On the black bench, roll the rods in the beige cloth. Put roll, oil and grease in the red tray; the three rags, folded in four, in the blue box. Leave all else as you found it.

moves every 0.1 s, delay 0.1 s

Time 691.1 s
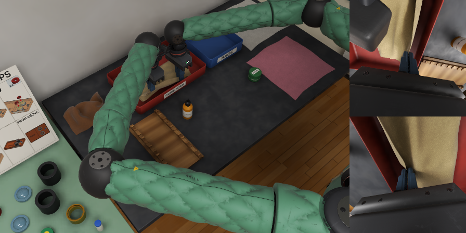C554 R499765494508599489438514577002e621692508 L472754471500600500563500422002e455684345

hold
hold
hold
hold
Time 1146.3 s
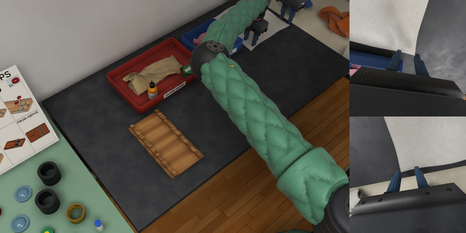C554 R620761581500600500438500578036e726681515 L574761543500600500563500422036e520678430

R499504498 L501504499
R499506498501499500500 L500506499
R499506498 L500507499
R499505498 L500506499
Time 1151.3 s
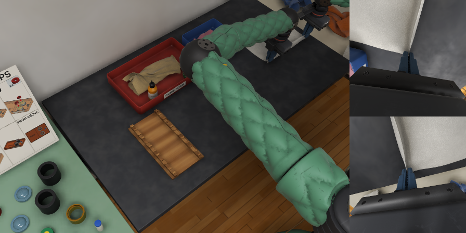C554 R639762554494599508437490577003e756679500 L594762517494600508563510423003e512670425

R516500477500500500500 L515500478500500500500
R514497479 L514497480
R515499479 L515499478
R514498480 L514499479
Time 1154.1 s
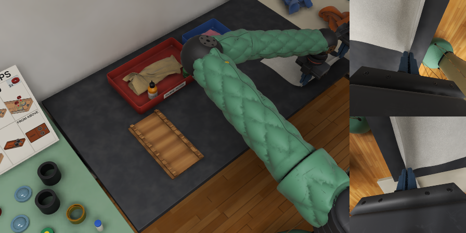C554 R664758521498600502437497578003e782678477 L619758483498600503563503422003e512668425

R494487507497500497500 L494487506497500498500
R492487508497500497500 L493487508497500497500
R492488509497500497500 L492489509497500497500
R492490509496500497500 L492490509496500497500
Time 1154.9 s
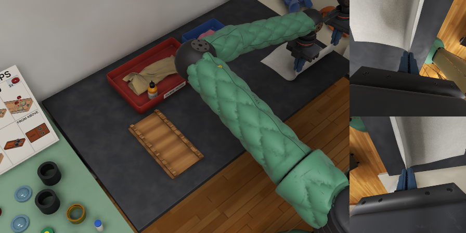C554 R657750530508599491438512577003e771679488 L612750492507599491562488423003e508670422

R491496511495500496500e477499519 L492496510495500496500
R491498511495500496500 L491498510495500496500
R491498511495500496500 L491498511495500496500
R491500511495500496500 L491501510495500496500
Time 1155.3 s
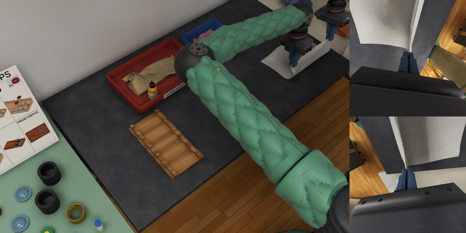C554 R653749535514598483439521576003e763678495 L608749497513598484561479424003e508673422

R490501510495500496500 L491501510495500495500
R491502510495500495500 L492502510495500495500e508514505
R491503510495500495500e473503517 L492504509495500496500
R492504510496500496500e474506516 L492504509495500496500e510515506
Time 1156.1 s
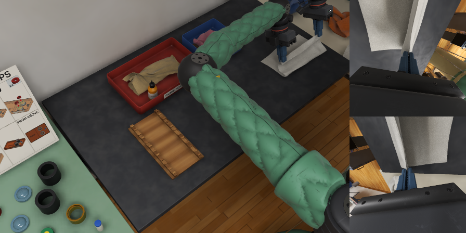C554 R646753545526591468443542571003e745679507 L601753507526591468557459429003e511684424

R493507508495500496500 L493508508495500496500
R493507509495500496500 L494508508495500496500
R493508509496500496500 L494509507495500496500
R493509508496500496500 L493510507496500496500
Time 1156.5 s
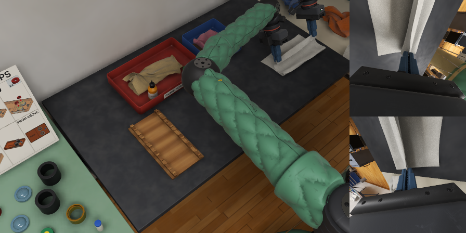C554 R643758550532586460446551567003e735681511 L598758511531586460554449433003e514690425

R494509507496500496500 L493508507496500496500
R494508506496500496500 L495508506496500497500
R495506505497500497500 L496507504497500497500e518512509
R497504503498500498500 L497504502498500498500e516507509
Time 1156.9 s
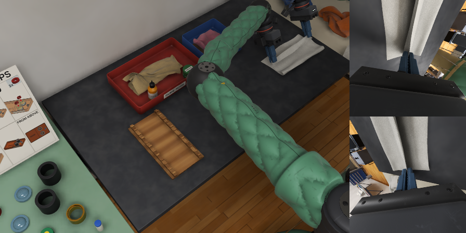C554 R640762553536581455449558564003e727684515 L596762515536582455551442436003e518696427

R499502501499500499500 L497502501499500499500
hold
hold
R499498499500500499500
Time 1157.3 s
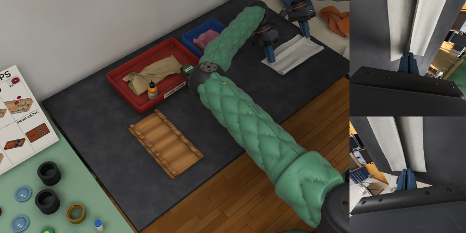C554 R639764554537580453450560563003e724685515 L595763516538580454550440437003e519697428

hold
L500499499499500500500
hold
hold
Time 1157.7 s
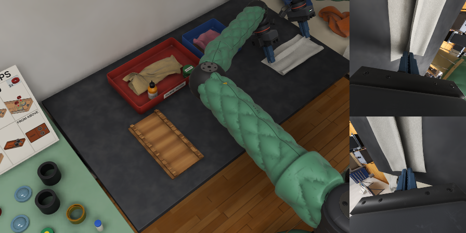C554 R639764555538580453450560562003e723685516 L595764516538580453550440438003e520697428

hold
hold
R500497499500500500517 L499497499501500500517
R500496499 L499496499
R499495500 L499495500500500500500
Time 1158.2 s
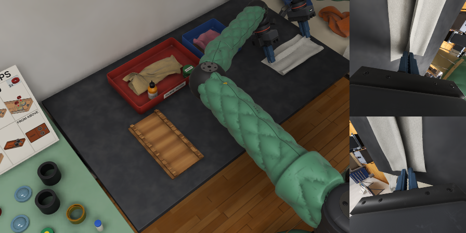C554 R639763555538580453450560562017e723685516 L595763516538580454550440437003e520697428

R498495500 L499495500
R498495501 L498496501
R498496501 L497497501
R498497500 L498497500
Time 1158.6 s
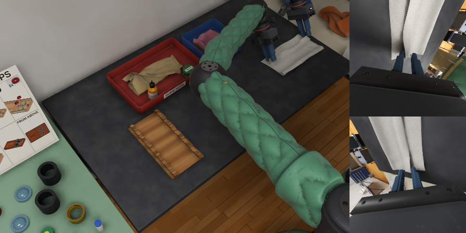C554 R638762556538580453450560562020e722685516 L594762517538580453550440438020e520696428

hold
R500498499
Re490500503
hold
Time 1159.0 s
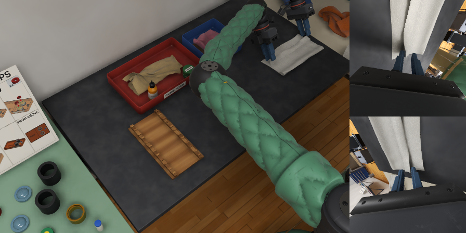C554 R638762556538580453450560562020e722685516 L594762517538580453550440438020e520696428

hold
L500498499
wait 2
R499497499 L499498499
R498496501501500501500 L498497500501500501500
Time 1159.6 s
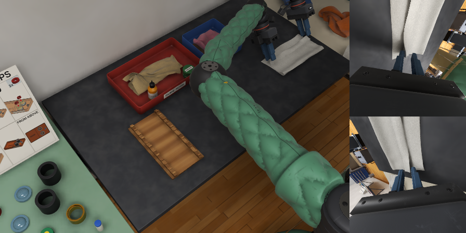C554 R638762556538580453450560562020e722684516 L594762517538580453550440438020e520696428

R497496503 L497496503
R496495504502500502500 L496495505502500501500
R494493505503500503500 L495493505504500502500
R494491506505500503500 L494491505505500504500
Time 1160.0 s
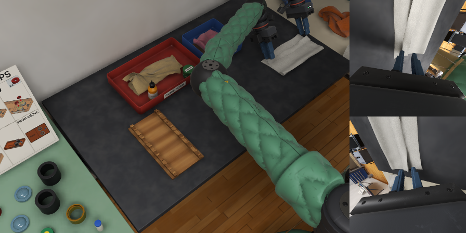C554 R637761558537581454449558563020e721683516 L592761519537581455551442437020e521695429

R495489504506500504500 L495490504505500505500
R497488502506500505500 L497489502506500505500e506489505
R498488501506500505500 L498488501507500505500e504489504
R498487501506500505500 L498487500507500505500e502489502
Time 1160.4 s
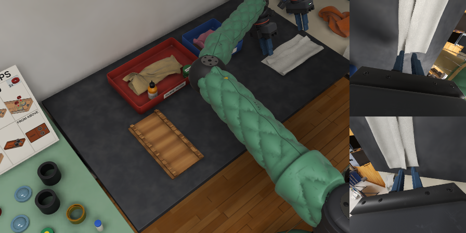C554 R635757560531587461446550568020e724682516 L590757522531587461554450432020e519690429

R498488500506500505500 L498489500506500504500
R499490500505500504500 L498489500505500504500
R499492500504500503500 L499493500503500503500
R499495500502500502500 L499495500502500502500
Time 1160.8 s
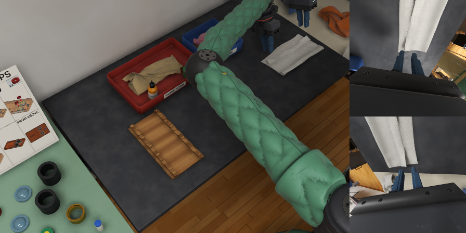C554 R634753561525592469443540571020e728680514 L590753522525592469557461428020e516683427

R499497499501500501500
R500498498
hold
hold
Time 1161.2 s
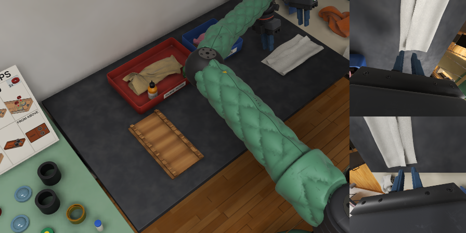C554 R634752561523593471442537572020e730679514 L589752523523593471558463428020e516682427

R501498496501500500520 L502498496501500501520
R502498494502500501500 L504499495502500501500
R504499489503500503500 L507499493504500502500
R507499485505500504500 L510499490505500504500
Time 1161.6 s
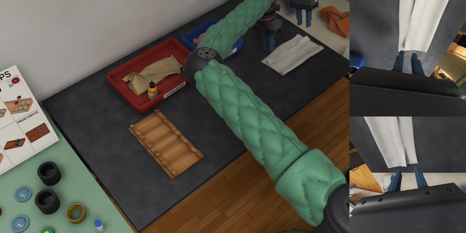C554 R634752560523593472442536573040e731679513 L590752522522593472558464427030e515682427

R508499482506500505500 L514499487506500505500
R509499480507500506500 L515500487507500505500e504492503
R509500480507500506500 L514500487507500506500e505490504
R509501480507500506500e521500489 L514500487507500506500
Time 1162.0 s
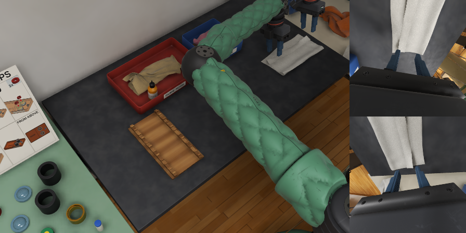C554 R638753553516597481439525575040e742679508 L596753517516597481561475424040e513678426

R509503479507500506500 L515503487507500505500
R508503481507500506500 L514504488507500505500
R509508481506500505500 L514508487507500505500
R509509482506500505500 L513508487506500505500
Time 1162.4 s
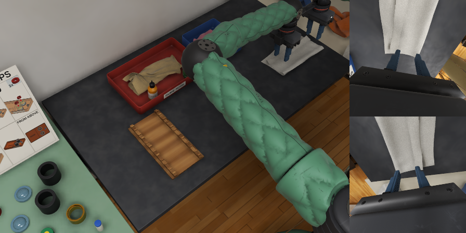C554 R642755545507599492437511577040e753679502 L602755512507599491562489423040e513673426

R508508484505500505500 L511509488505500505500
R507507486504500504500 L509508490505500504500
R505505490503500502500 L507505493504500502500
R502502493502500501500 L504503495502500501500
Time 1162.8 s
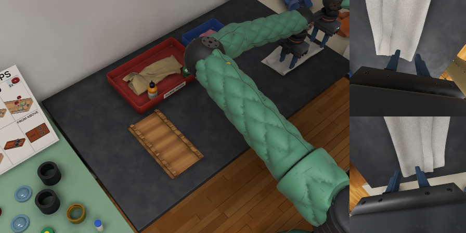C554 R645759538500600500437500578040e762680496 L607759508500600500563500422040e515671427

hold
R500499498
hold
hold
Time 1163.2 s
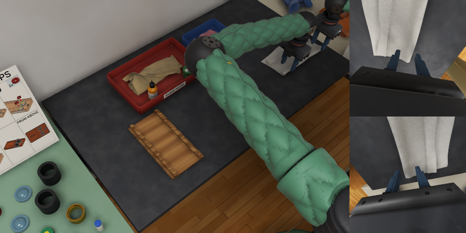C554 R646760537499600501437499578040e763680495 L608760507499600502563502422040e515671427

R500499499 L500499498
R500501499 L500501498
R500504499 L500504499
R499506499 L500506499
R499507499 L500507499
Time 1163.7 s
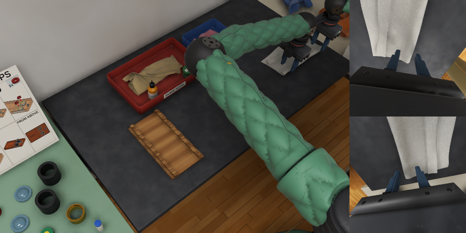C554 R646762537499600501437499578040e763681495 L609762507499600502563502422040e515672427

R500506499 L500506499
R500505499 L500506499
R500504499 L500504499
R499503499 L500503498e506505504
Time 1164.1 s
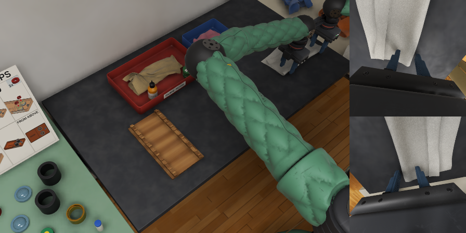C554 R646765537499600501437499578040e762681495 L609765507499600502563502422040e516675427

R499502499 L500503498
R500501498
L499501498
R500499498 L499499499
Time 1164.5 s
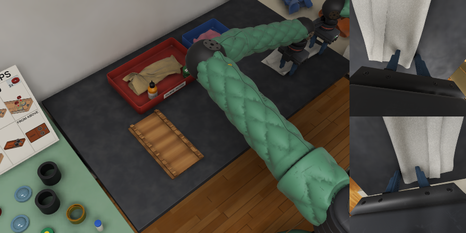C554 R646767537499600501437499578040e762681496 L609767507499600502563502422040e516674428

hold
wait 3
R499499500500500500493 L499499500500500500493
R498499501 L498499501
R497499501 L498499501
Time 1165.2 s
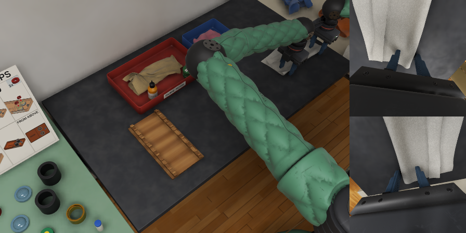C554 R646767537499600502437498578040e762681496 L608767507499600502563502422039e516675428

R498499501500500500493 L498499501500500500493
R498499501 L497499501
R498500501500500500493 L498499501500500500493
R498500501 L497499502
